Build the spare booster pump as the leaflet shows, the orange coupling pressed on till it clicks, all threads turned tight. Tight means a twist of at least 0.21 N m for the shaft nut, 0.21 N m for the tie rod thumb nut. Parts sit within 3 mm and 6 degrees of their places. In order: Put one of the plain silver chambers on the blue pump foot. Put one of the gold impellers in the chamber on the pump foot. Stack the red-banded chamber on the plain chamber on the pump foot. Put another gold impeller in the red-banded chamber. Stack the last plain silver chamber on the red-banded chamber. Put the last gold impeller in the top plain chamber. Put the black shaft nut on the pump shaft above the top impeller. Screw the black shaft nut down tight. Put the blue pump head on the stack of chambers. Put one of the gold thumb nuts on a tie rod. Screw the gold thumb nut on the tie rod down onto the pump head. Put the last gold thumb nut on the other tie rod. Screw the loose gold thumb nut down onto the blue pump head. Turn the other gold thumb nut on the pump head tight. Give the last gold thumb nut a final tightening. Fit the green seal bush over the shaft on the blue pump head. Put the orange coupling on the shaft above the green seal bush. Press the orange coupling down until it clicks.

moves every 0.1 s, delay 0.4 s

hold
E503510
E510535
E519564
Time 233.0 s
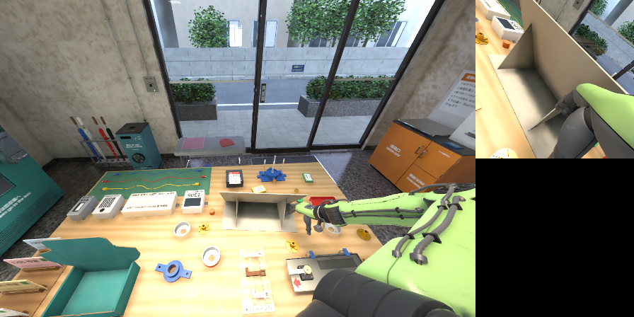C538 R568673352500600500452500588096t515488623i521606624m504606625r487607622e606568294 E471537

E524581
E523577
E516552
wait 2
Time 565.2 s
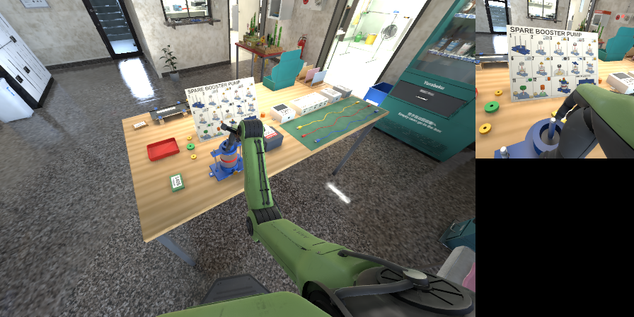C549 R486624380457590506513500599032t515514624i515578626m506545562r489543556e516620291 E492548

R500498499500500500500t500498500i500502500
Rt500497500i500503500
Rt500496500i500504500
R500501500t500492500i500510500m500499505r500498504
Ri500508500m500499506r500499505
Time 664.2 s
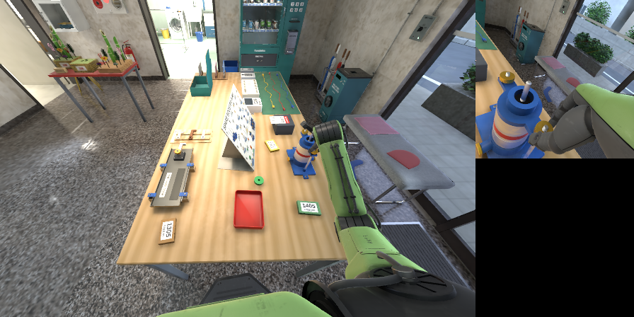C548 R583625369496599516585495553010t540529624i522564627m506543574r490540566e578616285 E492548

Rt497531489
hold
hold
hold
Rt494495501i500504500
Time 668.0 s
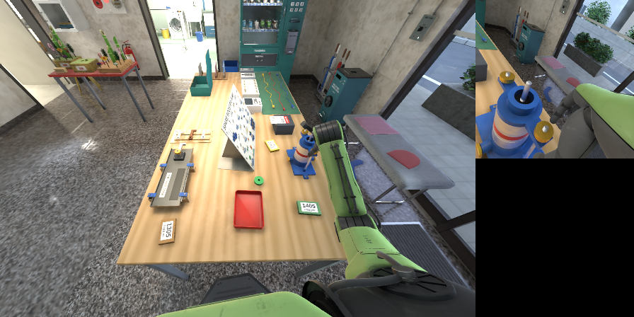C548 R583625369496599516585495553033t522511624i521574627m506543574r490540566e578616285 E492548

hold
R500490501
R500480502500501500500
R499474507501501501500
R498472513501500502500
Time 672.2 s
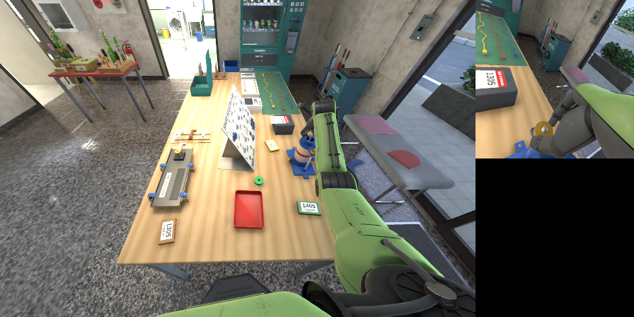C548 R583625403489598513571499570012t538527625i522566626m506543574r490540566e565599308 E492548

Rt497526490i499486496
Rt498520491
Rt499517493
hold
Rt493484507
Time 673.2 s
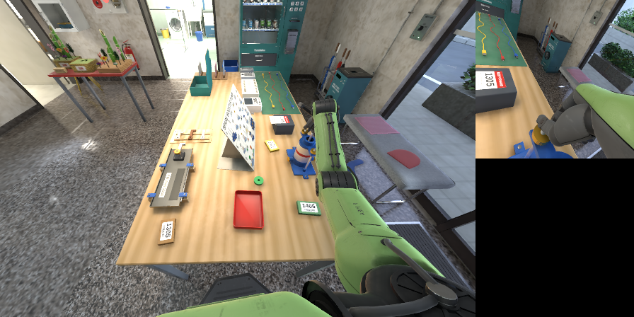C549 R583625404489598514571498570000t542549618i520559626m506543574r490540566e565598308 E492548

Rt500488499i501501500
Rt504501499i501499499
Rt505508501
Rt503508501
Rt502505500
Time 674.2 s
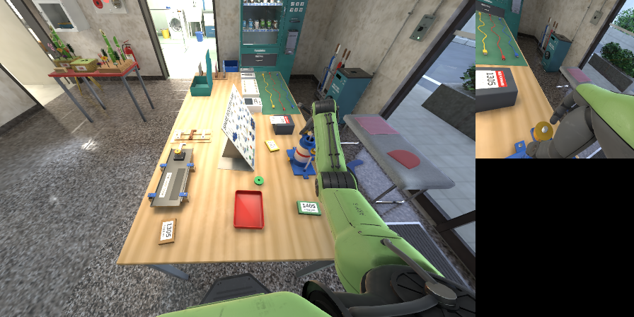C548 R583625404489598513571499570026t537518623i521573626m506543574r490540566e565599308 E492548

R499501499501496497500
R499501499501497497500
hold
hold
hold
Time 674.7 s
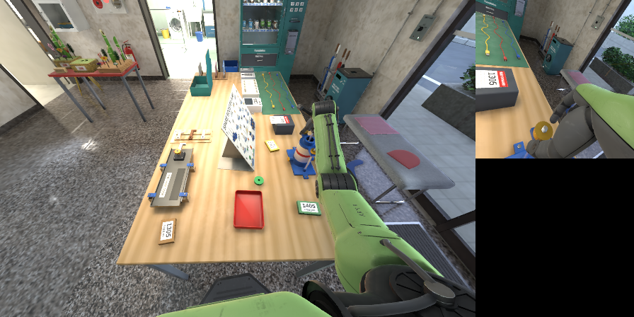C548 R583625403491599514568495573026t537518623i521574625m506543574r490540566e565600307 E492548

Rt501515500i500490501
Rt501516500
Ri500490501
Rt500510500i500490499
Rt499514498i499487498
R500500501500500500500t498520496i499485497
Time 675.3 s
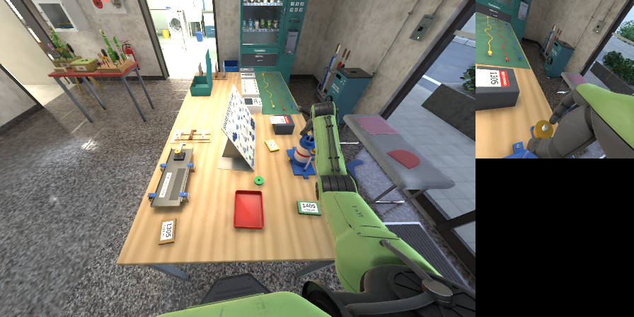C548 R583626403492599515567494574012t538528624i522567626m506543574r490540566e565601307 E492548

Rt498524493
Rt499526491
hold
hold
R501501501
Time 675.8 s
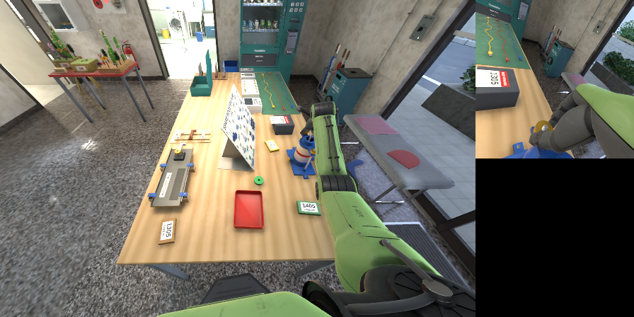C548 R583625404493599515567494574009t538530625i521565628m506543574r490540566e565601307 E492548

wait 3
R501502501
hold
hold
Rt498510498i500489497
Rt500514497i500487497
Rt500519495
Rt499526492i499488497
Rt498531489i499489497
R501502501t497534487
Rt497535486i500488497
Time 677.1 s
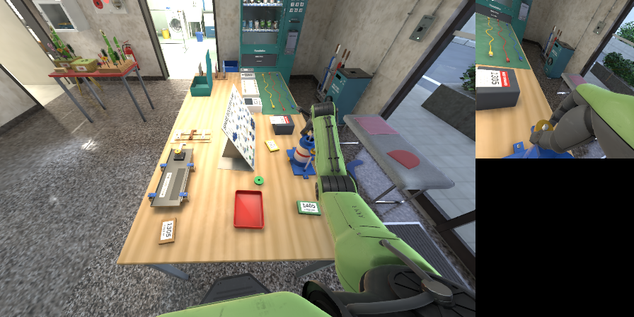C548 R583625404493599515566494574009t539530625i522565628m506543574r490540566e565601307 E492548

hold
hold
hold
Rt491484500i500507500
Rt486480499i500511499
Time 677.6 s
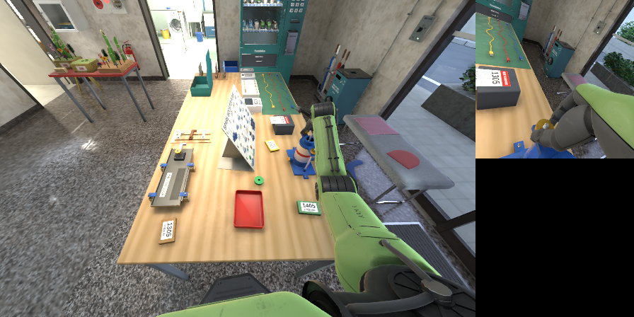C548 R583625403493599515566494575007t538534624i522569628m506543574r490540566e566601307 E492548

Rt483481499i499510499
Rt491486498i500505499
Rt500492499i500499499
Rt506493501i500497500
Rt511495502i500497500
Rt511499502
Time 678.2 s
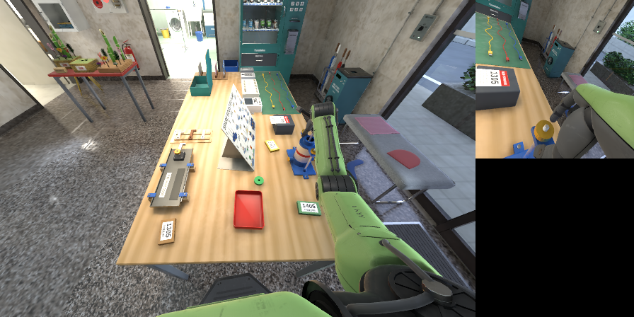C549 R583626403492599515567494574030t524516623i521579627m506543574r490540566e565601306 E492548

Rt501505501i500500499
Rt494507500
Rt492506500
Rt495503499i500501499
R499498501t486495500i495507500
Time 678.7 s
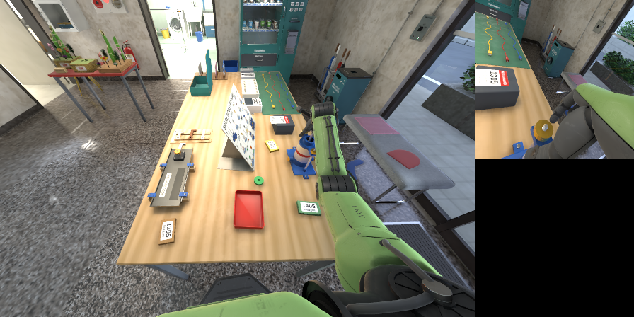C548 R583626403492599515567494574033t535511625i521575627m506543574r490540566e565601307 E492548

R496489503500499500500t487490500i495512500
R490480505500497500500t490490500i495510500
R477477503500494500500
R465481499500492500500
R457491491500492501500
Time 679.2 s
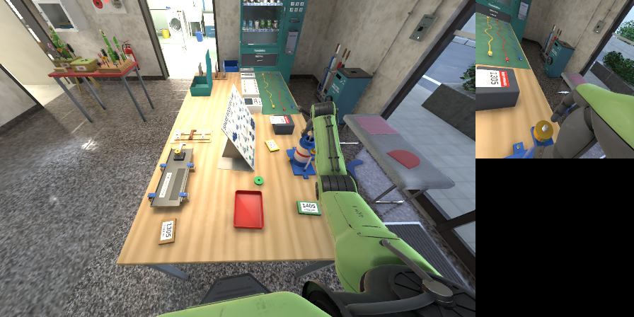C548 R583624404492599515566494575035t519512625i518582626m506543574r490540566e565600307 E492548

R453501484500492502500
R455509477501494503500
R459515471502497505500
R463520467502499506500
R466522464502500507500
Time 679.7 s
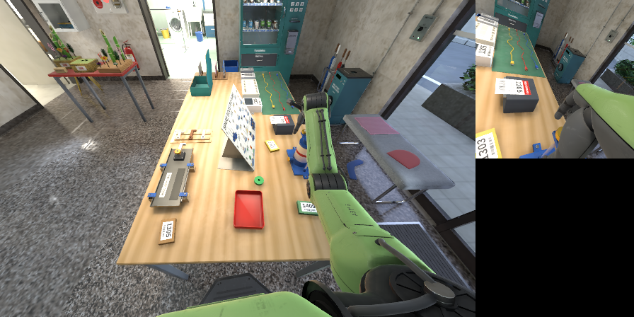C548 R564617401490598514556494583044t515506625i515587626m506543574r490540566e558604307 E492548

R468523463502500507500
R468524463502499507500
R468524464502498507500
R468524464502497507500
R468524463502496507500
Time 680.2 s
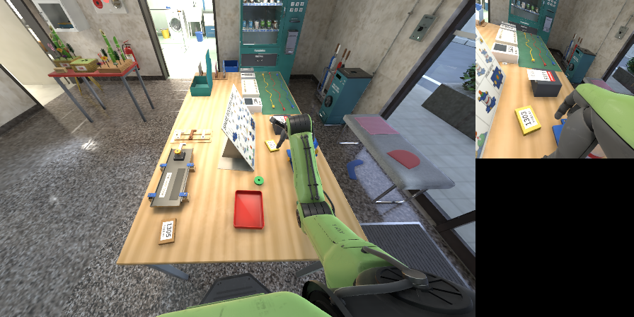C548 R544627383479596518554496584044t515506625i515587626m506543574r490540566e553622291 E492548

R470526465502495507500
R475533472502496506500
R482538480501496504500
R490535489
R496526496500499501500
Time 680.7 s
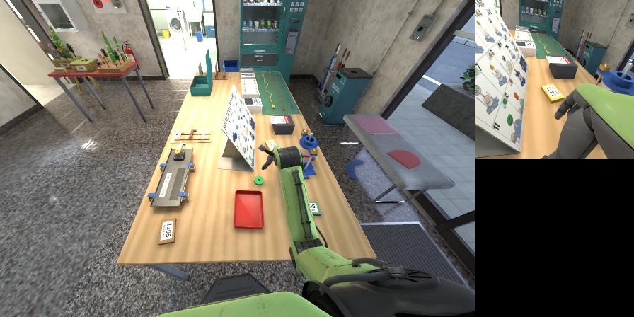C548 R527640363466592521549499587044t515506625i515587626m506543574r490540566e546635269 E492548

R498514500
hold
R500500500
hold
R501501500
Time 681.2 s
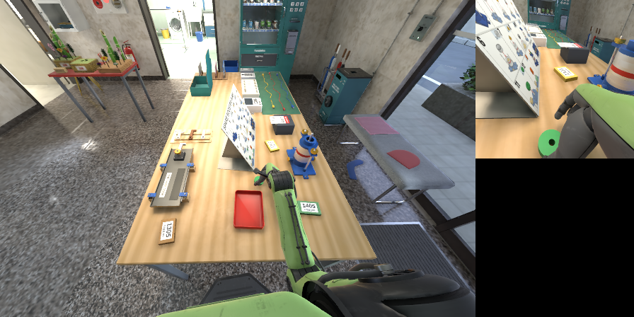C548 R522656357461590520546500589044t515506625i515587626m506543574r490540566e543638257 E492548

R501505500
R501510500
R502511500
R502510500
R501506500
hold
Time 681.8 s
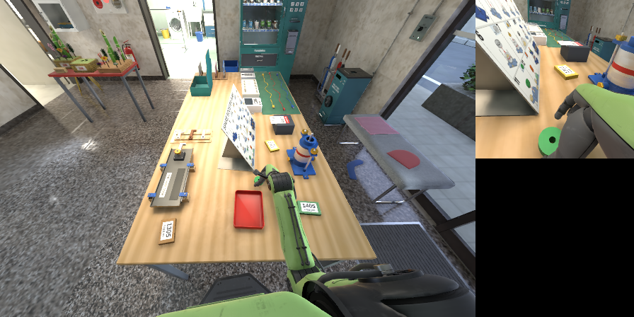C548 R522658357461590520546500589044t515506625i515587626m506543574r490540566e544639256 E492548

hold
Rt500504500i500497500
Rt500505500
Ri500497500
Rt500504500i500497500
Rt500503500i500496500
Rt500503500i500496500
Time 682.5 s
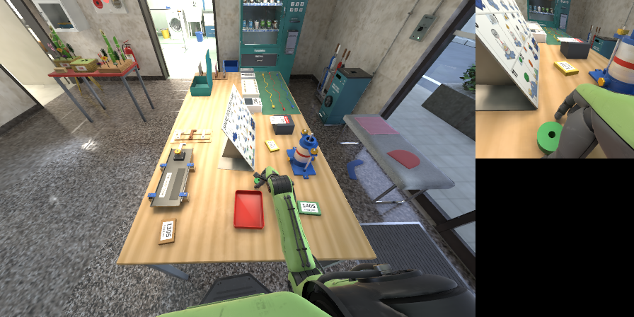C548 R523661357461590520546500589040t515509625i515585626m506543574r490540566e544639255 E492548

Rt500503500i500496500
Rt500503500i500495500
Rt500503500i500495500
Rt500504500i500494500
Rt500504500i500494500
Rt500504500i500494500
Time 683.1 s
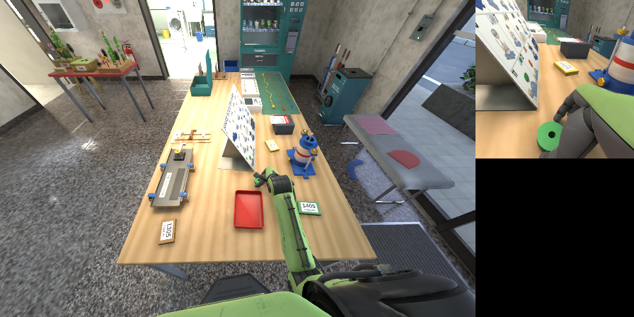C548 R523661357461590520546500589032t515514625i515579626m506543574r490540566e544639255 E492548

Rt500507499i500492498m500500499r500500499
Rt501516497i501485496m500500497r500500497
Rt502523495i503479494
Rm500500497r500500497
Rt502523495i503478494m500500497r500500497
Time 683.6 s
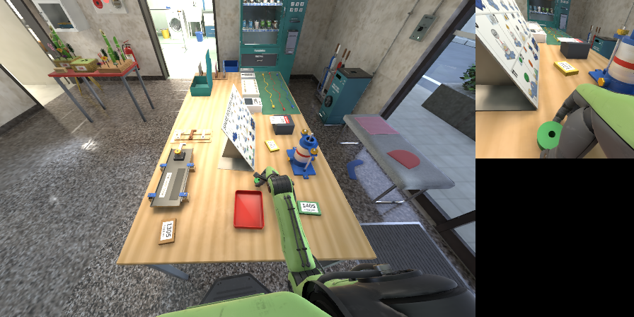C548 R523661357461590520546500589026t515517625i515573626m506543574r490540566e544639255 E492548

Rm500500497
Rm500500497r500500497
R500498500
R500489500m500500497r500501497
R502478501500501500500
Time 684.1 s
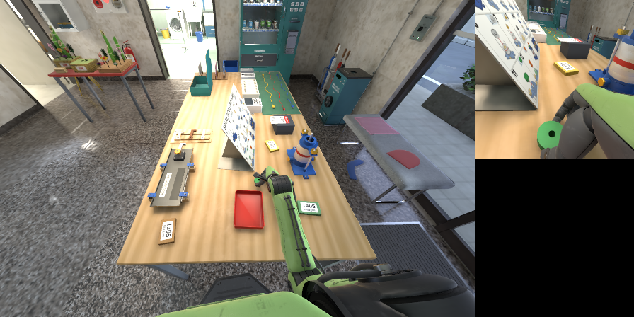C548 R523661357461590520546500589024t515519624i516572625m506543569r490540561e544639255 E492548

R510470505500505500500m500500497r500501498
R519465510500508500500
R527463514500510500500
R531462517500512500500m500501498r500501499
R532462517499513500500
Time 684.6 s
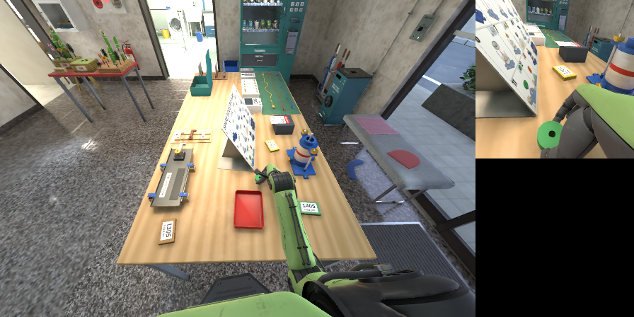C548 R525652358462590522549500587024t515519624i516572625m506544565r490541557e546638259 E492548

R533462517499514500500
R535463518500514500500
R536465519500514500500
R538468520500514500500
R540470521500514500500
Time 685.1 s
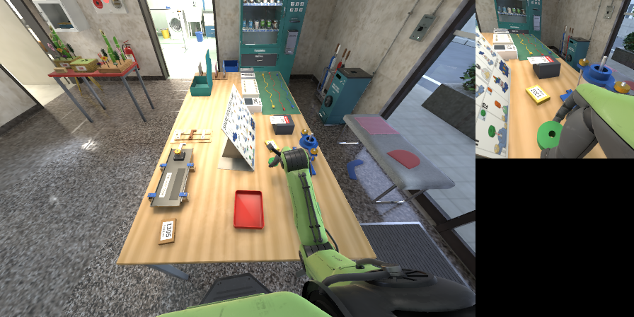C548 R541632367468590529568500574025t515519624i516572625m506544562r490543556e556631275 E492548

R541473521500513500500
R542476521500513499500
R542479521501511500500
R539482520501510500500
R530489515500507500500
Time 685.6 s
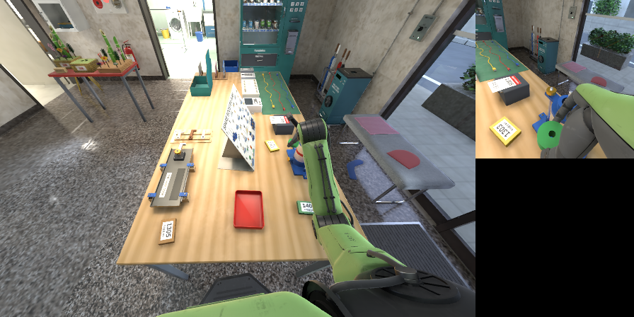C548 R562615379476590537585501553025t515519624i516572625m506545562r490543556e566618291 E492548

R520497509500504499500
R510500504
hold
hold
hold
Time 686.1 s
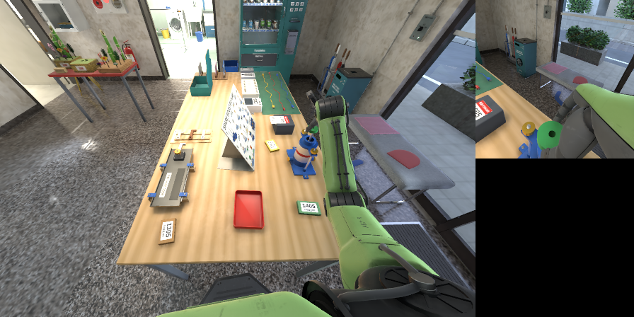C548 R580607388482590540592501539025t515519624i516572625m506545562r490543556e572607298 E492548

R501505500
R501509500
R501510500
R500510500
R500514500
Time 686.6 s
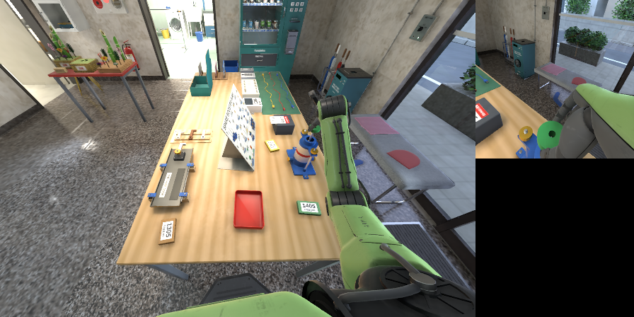C548 R581608389483590540592500539025t515519624i516572625m506545562r490543556e572607298 E492548

R500517500
R500516500
R500515500500499500500t503523495r500501500
R499512500
R500509500
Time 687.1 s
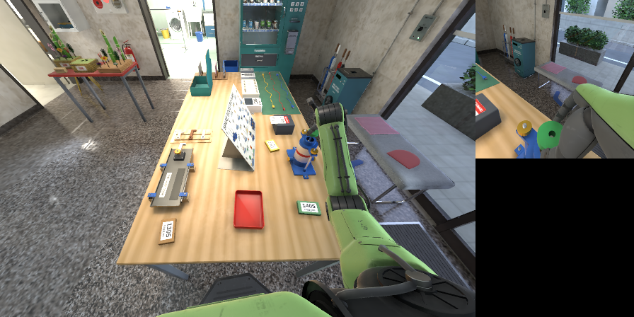C548 R581615389483590540592500539025t515518624i516572625m506545562r490543556e573610295 E492548

R500505499
hold
hold
hold
Rt501512498i501489498
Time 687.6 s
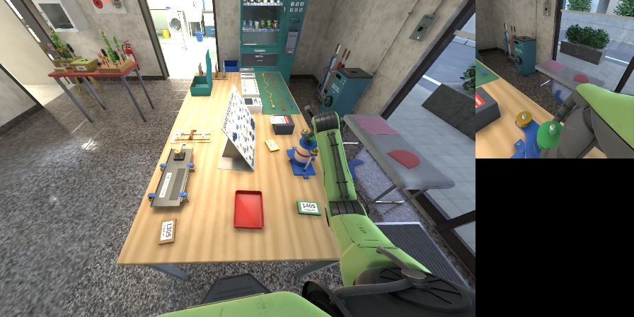C548 R581621389483590540592500540025t516519625i516572625m506545562r490543556e572612293 E492548

Rt499500500i500499500
Rt500498500i500501500
Rt500497500i500503500
Rt500497500i500504500
Rt500496500i500506500m500499503r500499502
Rt500498500m500499506r500499505
Rm500500507r500499505
Rm500500506r500499505
Rm500500506r500499505
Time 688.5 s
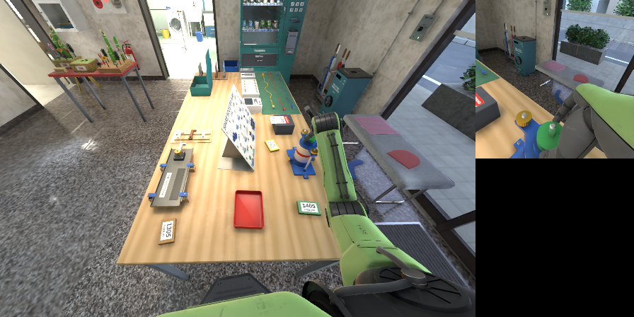C548 R581621389483590540592500540031t515514625i516577625m506544562r490543556e572613293 E492548

R500497501499499499500r500498504
R499493501496497498500r500499503
R499490501493495497500
R499488502491493496500
R499488502492493496500
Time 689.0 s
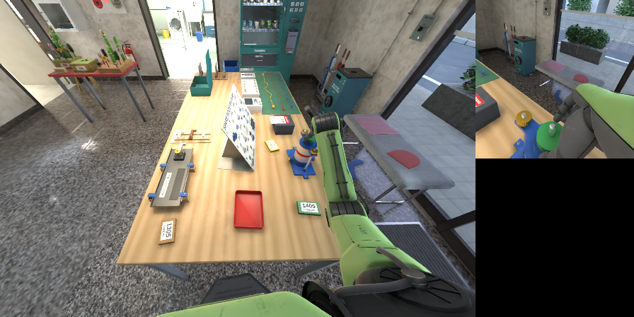C548 R581621389483590540592500540034t515513625i516580625m506543573r490541564e572612293 E492548

R499491501494494497500
R499494500496496498500
R500497500498498499500
R500499500
hold
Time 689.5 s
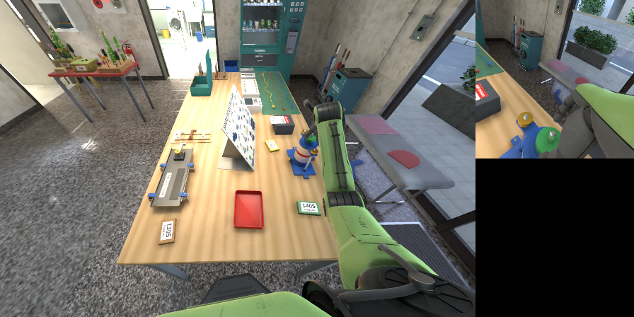C548 R581616389485595526587500549034t515513625i516580625m506543574r490541566e570607300 E492548

hold
Rt500508500i500492500
Rt500512500i500488500
Rt500512500i500488500
Rt500504500i500499500
Rt500506499i500494499r500500499
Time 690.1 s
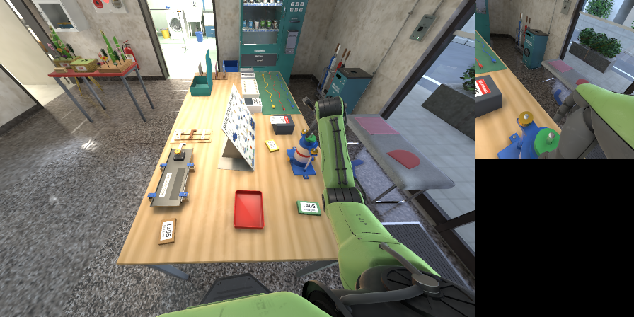C548 R581615389486596523586500552032t515514625i516579625m506543574r490541566e570606300 E492548

Rt499502500i499496500r500499500
Rt500504499i500495499
Rt501512497i501489497m500500498r500500498
Rt500502499i500497499m500500501r500501500
Rt500507498i501492498m500500499r500501499
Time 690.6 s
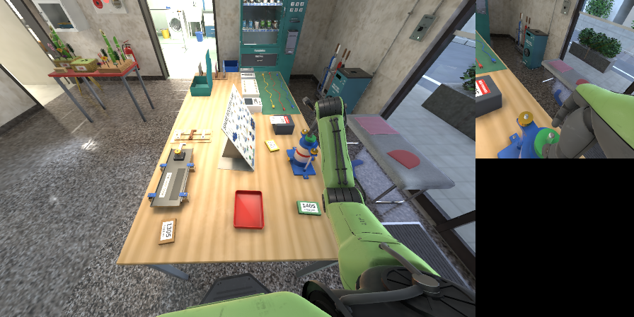C548 R581615389486596523586500552013t515527624i515566625m506543574r490540566e570606300 E492548

Rt499497501i499503501m500500501r500500501
Rt501506499i501495499m500500498r500500499
Rt500495502i499507502m500500501r500500501
Rr500500501
Rt499494502
hold
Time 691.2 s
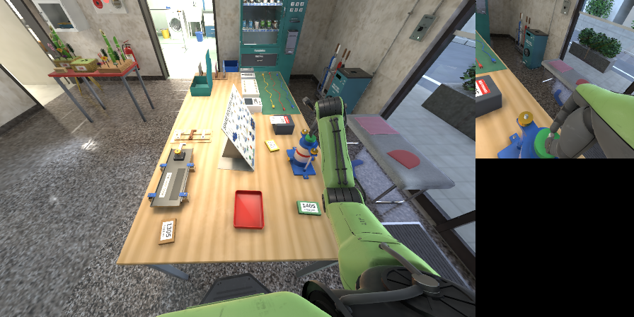C548 R581615389486596523586500552002t515534623i516559624m506543573r490540565e570606300 E492548

Rt500499500
hold
R500503500
R500509500
R500512500
R500512500
R500511500500499500500
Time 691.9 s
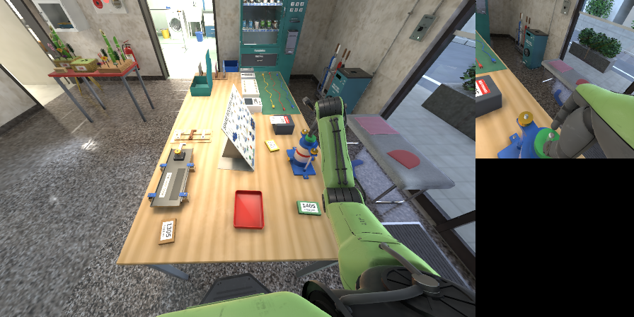C548 R581615389486596523586500552010t515529624i515565625m506543574r490540566e570606300 E492548

hold
R501511501499500500500
R502511501
Rt500498501
R502506501t500488501i499510500
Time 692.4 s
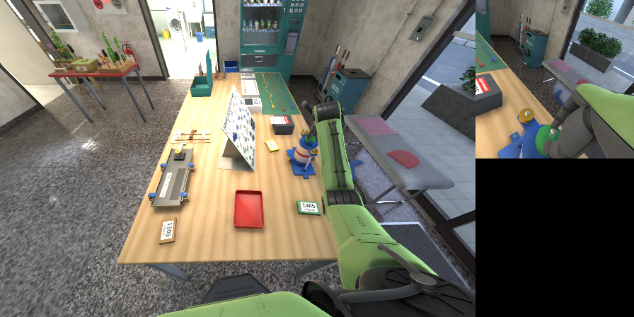C548 R581618390486596524585499552009t515530624i515565625m506543574r490540566e570608300 E492548

R502497501t500480501i499517500
R504485502502503501500t500478500i500518499
R507471503505506502500t500488500i500507500
R509467503507508503500t500500499i500499500
R510473505508509504500t500505500
R510481506508508504500i500497500
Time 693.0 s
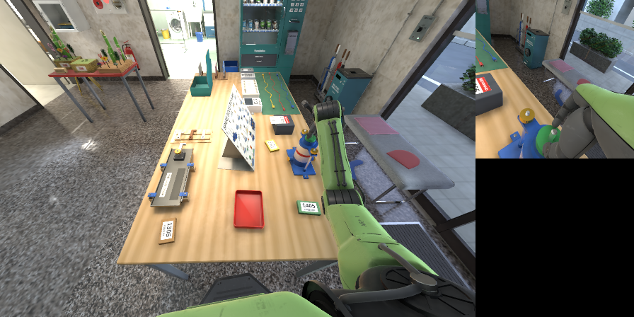C549 R581617389485596524586500552028t515517625i515577625m506543574r490540566e570606300 E492548

R509487505506506503500
R505491503504504501500
hold
R500499500501500500500
hold
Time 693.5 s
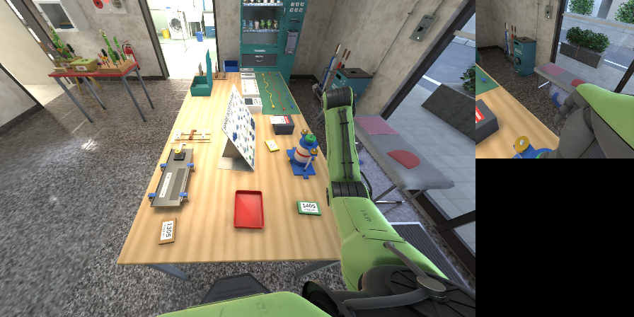C549 R586602393484591539593500538031t515515624i515579625m506543574r490540566e573601303 E492548

hold
hold
hold
R500496499e500496500
R500490499e500489500
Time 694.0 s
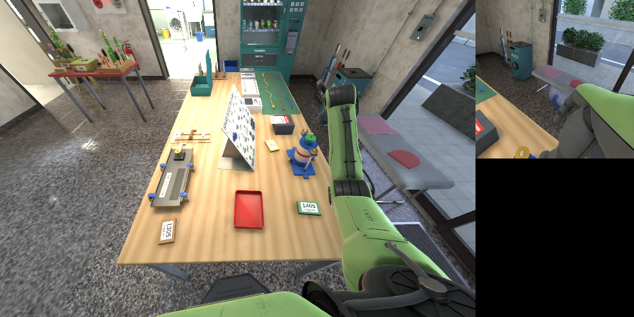C548 R587601393484590541593500537031t515515624i515578625m506543574r490540566e573601303 E492548

R500482500e500482500
R499477500e500478501
R499472500e500476502
R500475500e500477502
R500480500e500480500
R500482500e500481499
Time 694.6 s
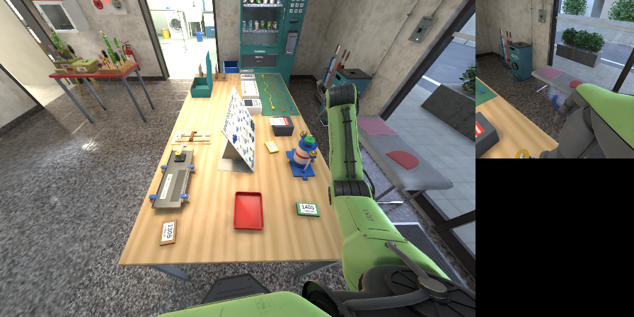C548 R587601393484590541593499537031t515515624i515578625m506543574r490540566e573599303 E492548

R500480500e500480500
R500480500e500480500
R499480500e500480500
R499480500e500480500
R500482499e500481499
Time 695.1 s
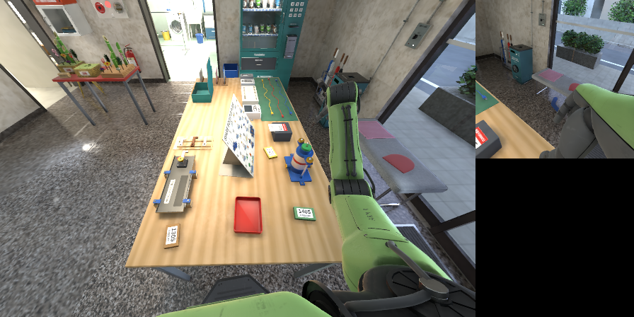C548 R587599393484590541593500537031t515515624i515578625m506543574r490540566e573599303 E492548

R500487499e500484497
R500494500
hold
hold
hold
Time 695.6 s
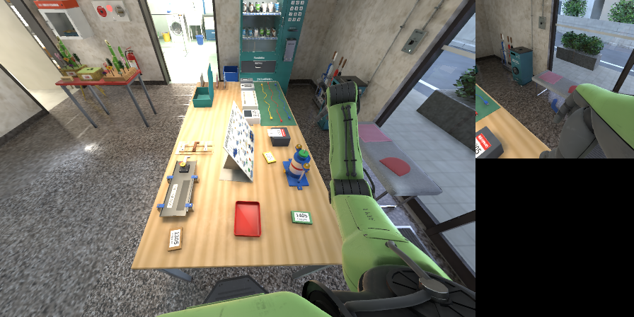C548 R587600393484590541593500537031t515515624i515578625m506543574r490540566e573600303 E492548

hold
hold
B493500500
B479500500
B463500500
